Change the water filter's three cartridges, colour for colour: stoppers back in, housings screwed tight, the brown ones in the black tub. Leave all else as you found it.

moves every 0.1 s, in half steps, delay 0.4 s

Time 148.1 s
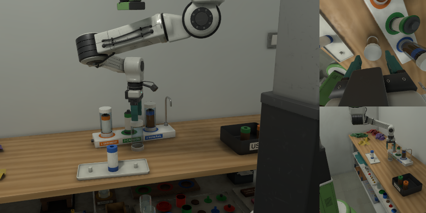C516 R472617597500600500513500599072e443531524

R500510500
hold
R500500500
hold
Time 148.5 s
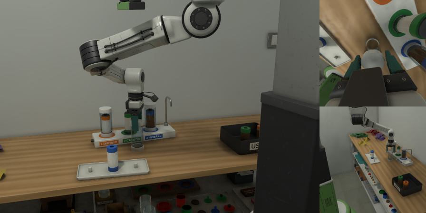C516 R473629597500600500513500599072e446537526

R500500500500500500460
R500498500500500500460
R500498500500500500460
hold
R500500500500500500460
R500500500500500500490
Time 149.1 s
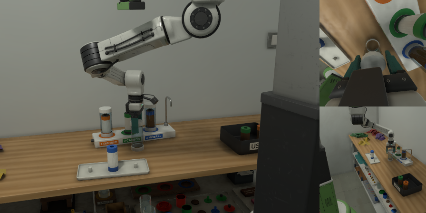C516 R473630597500600500513500599072e446538526

R500498500500498500490
R500488500500492500490
R500474500500484500500
R500450500500472500500
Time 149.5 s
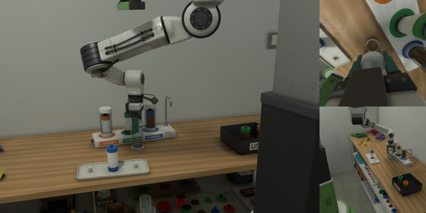C516 R473630597500600500513500599059e446538526

R500426500500460500500e488466492
R498406506500452500500e485456494
R497398510500450500500e487454496
R494396513500452500500e489452503
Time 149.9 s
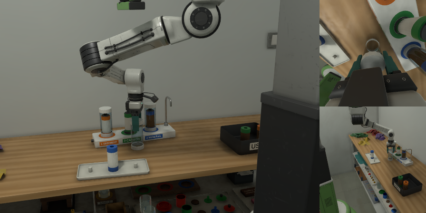C516 R472628597500600500507500600058e446537525

R492396521500452500500
R486406533500450500500
R480420548498450499500
R473448563498452499500e508476550
